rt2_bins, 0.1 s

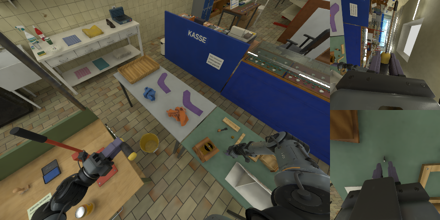R 162 -607 41, 10 5 -99, 42 -91 0, 20. L 407 84 613, 42 -90 9, -3 8 100, 27. Base. Camera 222 -29 1056, 48 -22 -85, -42 -91 0

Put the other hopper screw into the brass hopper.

0 127 127 123 128 128 127 201 128 128 128 128 128 128 255 128 128 128
